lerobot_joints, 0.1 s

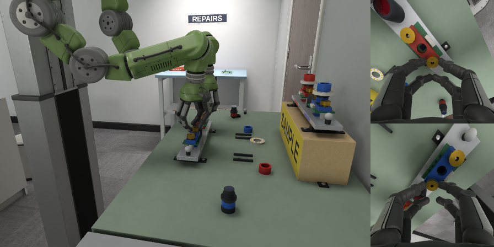R joints -20 -10 41 74 136 136 -69, 429 -39 85, -8 9 -99, -77 -64 0, 21, tips 18 -18 147, 18 18 147, -18 15 145, -18 -14 145. L joints -11 -6 24 90 127 138 97, 451 130 82, 1 1 -100, -76 66 0, 18, tips 19 17 146, 18 -17 146, -18 -5 142, -18 7 142. Torso joints 820. Base. Camera 589 -826 366, -22 92 -33, 97 22 -2
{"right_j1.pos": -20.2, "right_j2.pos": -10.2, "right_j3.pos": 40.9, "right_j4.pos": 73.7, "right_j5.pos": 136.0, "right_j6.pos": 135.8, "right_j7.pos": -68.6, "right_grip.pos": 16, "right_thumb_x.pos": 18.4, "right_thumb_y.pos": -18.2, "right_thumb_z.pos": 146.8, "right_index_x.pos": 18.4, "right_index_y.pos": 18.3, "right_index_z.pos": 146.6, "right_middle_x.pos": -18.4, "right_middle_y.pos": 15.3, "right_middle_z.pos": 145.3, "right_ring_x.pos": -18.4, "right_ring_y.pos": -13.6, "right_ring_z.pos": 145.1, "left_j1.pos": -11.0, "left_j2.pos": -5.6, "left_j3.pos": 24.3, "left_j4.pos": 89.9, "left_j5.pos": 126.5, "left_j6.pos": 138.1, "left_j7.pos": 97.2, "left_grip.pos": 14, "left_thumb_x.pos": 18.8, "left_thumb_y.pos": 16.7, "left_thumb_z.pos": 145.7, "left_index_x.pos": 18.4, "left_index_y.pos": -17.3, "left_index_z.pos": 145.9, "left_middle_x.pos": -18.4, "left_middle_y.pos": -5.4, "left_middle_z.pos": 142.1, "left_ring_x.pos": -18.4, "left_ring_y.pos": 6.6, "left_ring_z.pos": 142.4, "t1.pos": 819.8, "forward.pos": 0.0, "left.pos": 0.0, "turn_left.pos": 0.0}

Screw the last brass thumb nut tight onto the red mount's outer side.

{"right_j1.pos": -20.0, "right_j2.pos": -8.8, "right_j3.pos": 35.1, "right_j4.pos": 79.6, "right_j5.pos": 138.6, "right_j6.pos": 132.5, "right_j7.pos": -37.4, "right_grip.pos": 4, "right_thumb_x.pos": 18.4, "right_thumb_y.pos": -14.2, "right_thumb_z.pos": 144.8, "right_index_x.pos": 18.4, "right_index_y.pos": 13.3, "right_index_z.pos": 144.6, "right_middle_x.pos": -18.4, "right_middle_y.pos": 14.3, "right_middle_z.pos": 144.3, "right_ring_x.pos": -18.4, "right_ring_y.pos": -12.6, "right_ring_z.pos": 144.1, "left_j1.pos": -12.0, "left_j2.pos": -7.0, "left_j3.pos": 26.7, "left_j4.pos": 88.5, "left_j5.pos": 129.2, "left_j6.pos": 134.2, "left_j7.pos": 72.0, "left_grip.pos": 3, "left_thumb_x.pos": 18.8, "left_thumb_y.pos": 9.7, "left_thumb_z.pos": 143.7, "left_index_x.pos": 18.4, "left_index_y.pos": -6.3, "left_index_z.pos": 141.9, "left_middle_x.pos": -18.4, "left_middle_y.pos": -4.4, "left_middle_z.pos": 142.1, "left_ring_x.pos": -18.4, "left_ring_y.pos": 5.6, "left_ring_z.pos": 142.4, "t1.pos": 819.9, "forward.pos": -0.1, "left.pos": 0.0, "turn_left.pos": 0.0}
